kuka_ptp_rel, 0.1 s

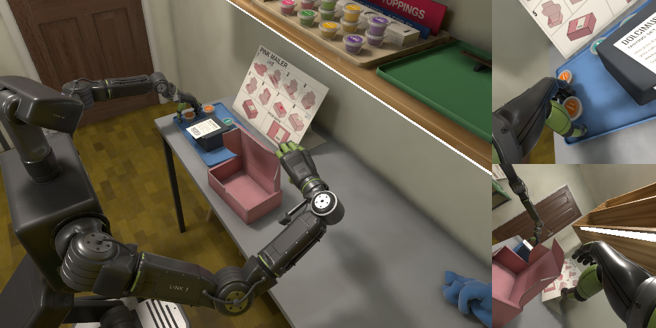R joints 58 29 -16 67 114 -80 -77, 591 -152 1053, 34 72 -61, -12 68 72, 68, tips 15 5 124, 21 88 125, 4 88 125, -13 89 122, -27 89 109. L joints 71 67 -77 72 78 -47 12, 574 495 825, 0 0 -100, -100 -7 0, 70, tips 15 -4 124, 21 -89 125, 4 -89 125, -13 -90 121, -27 -92 108. Torso joints 346. Base. Camera 89 -751 1775, 38 62 -68, 85 -52 0

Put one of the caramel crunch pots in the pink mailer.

R: GRIP(68.3)
L: GRIP(47.2)
L: SET_thumb({thumb_x 0.0, thumb_y -6.0, thumb_z 0.0})
L: SET_index({index_x 0.0, index_y 6.0, index_z 0.0})
L: SET_middle({middle_x 0.0, middle_y 6.0, middle_z 0.0})
L: SET_ring({ring_x 0.0, ring_y 6.0, ring_z 0.0})
L: SET_little({little_x 0.0, little_y 7.0, little_z 0.0})
